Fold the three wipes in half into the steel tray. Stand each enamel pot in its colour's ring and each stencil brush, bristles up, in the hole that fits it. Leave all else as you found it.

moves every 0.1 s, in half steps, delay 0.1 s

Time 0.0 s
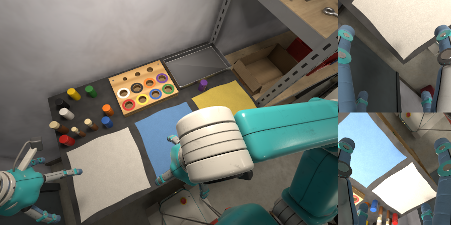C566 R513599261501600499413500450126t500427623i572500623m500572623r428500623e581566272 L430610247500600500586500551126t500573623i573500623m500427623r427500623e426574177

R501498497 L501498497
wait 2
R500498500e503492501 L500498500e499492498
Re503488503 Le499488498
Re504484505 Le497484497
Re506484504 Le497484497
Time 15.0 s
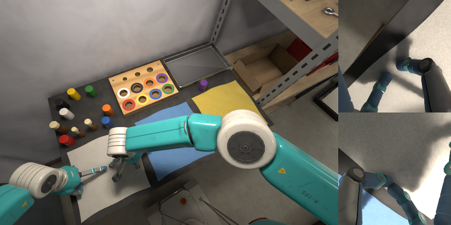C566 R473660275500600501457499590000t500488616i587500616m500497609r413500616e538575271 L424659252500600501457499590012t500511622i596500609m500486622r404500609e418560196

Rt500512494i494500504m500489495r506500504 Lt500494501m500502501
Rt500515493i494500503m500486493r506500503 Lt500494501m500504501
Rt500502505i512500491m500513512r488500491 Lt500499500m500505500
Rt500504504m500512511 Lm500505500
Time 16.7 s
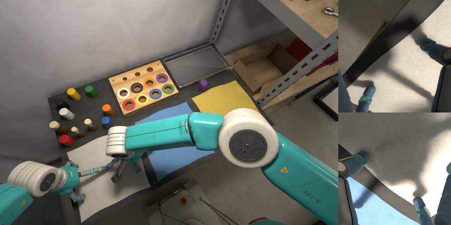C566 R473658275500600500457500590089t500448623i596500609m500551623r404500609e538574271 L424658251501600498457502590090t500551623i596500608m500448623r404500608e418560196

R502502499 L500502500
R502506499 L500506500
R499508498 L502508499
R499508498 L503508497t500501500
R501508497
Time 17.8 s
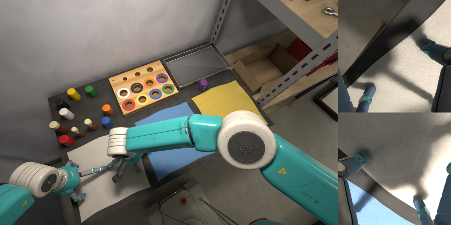C566 R473660275500600500457500590089t500448623i596500609m500551623r404500609e538575271 L424659252500600499457501590089t500551623i596500608m500449623r404500608e418561196

hold
Rt500501500
Rm500502500
Rt500506500m500494500 Lt500495500m500506500
Rt500512500m500488500 Lt500489500m500512500
hold
Rt500501500m500495500 Lt500499500m500502500
Rt500505500i499500501m500490500r501500501 Lt500494500i498500502m500510500r501500502
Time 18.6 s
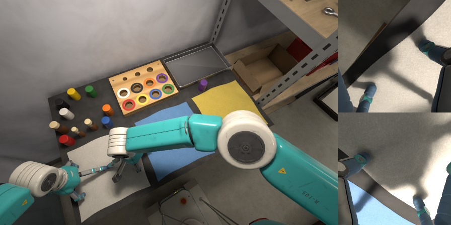C566 R473660275500600500457500590084t500451623i596500609m500549623r404500609e538575271 L424659252500600499457501590083t500548623i596500608m500452623r404500608e418561196

R501506497t500511499i497500503m500482498r503500503 Lt500488499i496500503m500519498r503500503
R501508497t500516499i494500505m500476497r506500505 L501510497t500484499i495500504m500523497r505500504
Rt500516498i494500505m500476496r506500505 Lt500483498i495500504m500523496r505500504
Rt500518497i494500504m500480496r506500504 L502508493t500482497i495500504m500519496r505500504
Rt500519497i495500504m500487497r505500504 Lt500482497i495500504m500513497r505500504
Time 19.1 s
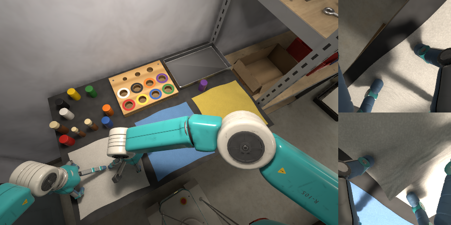C566 R473660274501600499457501590057t500457622i591500613m500527620r409500613e538576271 L424659252500600500457500590054t500540622i591500612m500472620r409500612e418561196

R500504504t500518497i494500504r506500504 L502508493t500499501i505500496m500489503r495500496
R500498500500500500500t500515498i494500504m500495500r506500504 L500498500500500500500t500505502m500485504
Rt500512498i496500503m500495499r504500503 L500498500t500508503i507500494
Rt500508499i496500502m500494499r504500502 Lt500507503i504500497m500492502
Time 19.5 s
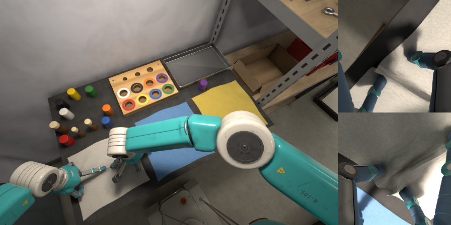C566 R473660274501600498457502590029t500476620i584500618m500518618r416500618e538576271 L424659252500600500457500590051t500534622i594500611m500469622r406500610e418560196

Rt500506499i498500501m500493498r502500501 Lt500505501m500493501
Rt500505500i499500500m500494499r501500500 Lt500505501m500494501r499500499
Rt500501501i498500501m500499501r502500501 Lm500495501
Ri497500502m500501502r503500501 Lt500504501m500495501
